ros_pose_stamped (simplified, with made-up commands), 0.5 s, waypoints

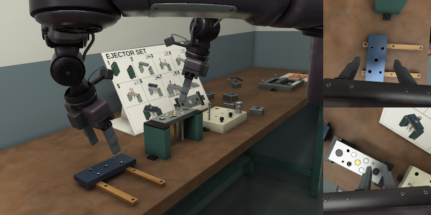R 517 -59 142, 26 16 -95, 52 -85 0, 23. L 536 237 88, -1 -33 -94, -100 3 0, 75. Base. Camera -15 655 375, 63 -72 -29, -76 -65 -4
right_pose: {position: {x: 0.5172, y: -0.0590, z: 0.1420}, orientation: {x: -0.951, y: -0.269, z: -0.150, w: 0.040}}
right_gripper: {position: 0.0226}
left_pose: {position: {x: 0.5362, y: 0.2374, z: 0.0878}, orientation: {x: 0.686, y: -0.708, z: 0.117, w: 0.119}}
left_gripper: {position: 0.0749}
base: {forward: 0.0000, left: 0.0000, turn_left: 0.000}

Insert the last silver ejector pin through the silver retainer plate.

right_pose: {position: {x: 0.5085, y: -0.1755, z: 0.1346}, orientation: {x: -0.936, y: -0.316, z: -0.147, w: 0.047}}
left_pose: {position: {x: 0.5362, y: 0.2376, z: 0.0874}, orientation: {x: 0.686, y: -0.708, z: 0.117, w: 0.119}}
base: {forward: 0.0000, left: -0.0002, turn_left: 0.000}
